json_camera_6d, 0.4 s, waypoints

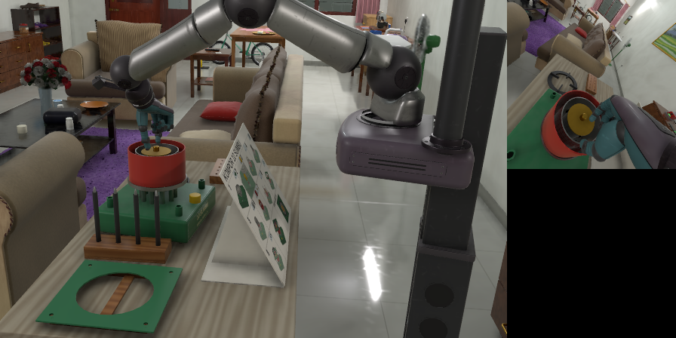R -264 -72 1391, 0 92 38, 34 -36 87, 23, tips 15 21 125, 15 73 126, 7 43 74, -10 40 66, -21 39 59. Base. Camera 666, 3 -94 -35
{"arm": {"position": [-0.264, -0.072, 1.391], "rotation": [-0.941, -0.131, 0.312, 0.338, -0.359, 0.870], "gripper": 0.023, "thumb": [0.015, 0.021, 0.125], "index": [0.015, 0.073, 0.126], "middle": [0.007, 0.043, 0.074], "ring": [-0.010, 0.040, 0.066], "little": [-0.021, 0.039, 0.059]}, "base": [0.000, 0.000, 0.000]}

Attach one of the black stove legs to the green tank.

{"arm": {"position": [-0.276, -0.012, 1.255], "rotation": [-1.000, -0.029, -0.003, 0.007, -0.354, 0.935], "gripper": 0.023, "thumb": [0.015, 0.021, 0.125], "index": [0.015, 0.073, 0.125], "middle": [0.007, 0.044, 0.074], "ring": [-0.010, 0.041, 0.065], "little": [-0.021, 0.040, 0.059]}, "base": [0.000, 0.000, 0.000]}
